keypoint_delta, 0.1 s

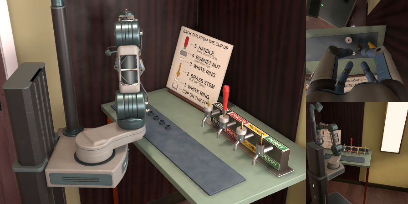R -122 814 1808, 0 100 -1, 32 1 95, 40, tips 0 -29 158, 29 0 158, 0 30 158, -29 0 158. Base. Camera 1011, -1 46 89, 100 2 0

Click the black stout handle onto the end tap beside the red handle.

R493525505499500507498499498i500500500m500500500r500500500
